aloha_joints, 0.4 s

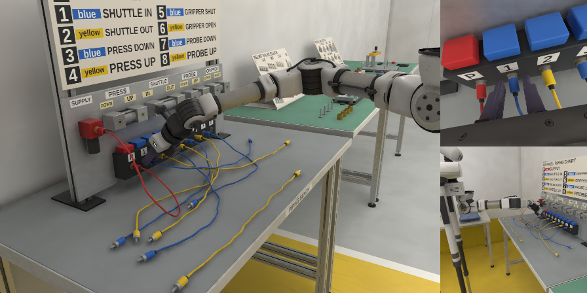R joints 31 93 -103 83 -128 55 71, 972 100 84, 71 0 -70, -1 -100 0, 28. Torso joints 682. Base. Camera 231 880 488, 50 -80 -33, -85 -53 -3
[0.534, 1.627, -1.794, 1.452, -2.241, 0.956, 1.236, 0.25, 0.682, 0.000, 0.000, 0.000]

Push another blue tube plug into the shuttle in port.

[0.549, 1.640, -1.786, 1.486, -2.237, 0.972, 1.246, 0.20, 0.682, 0.000, 0.000, 0.000]
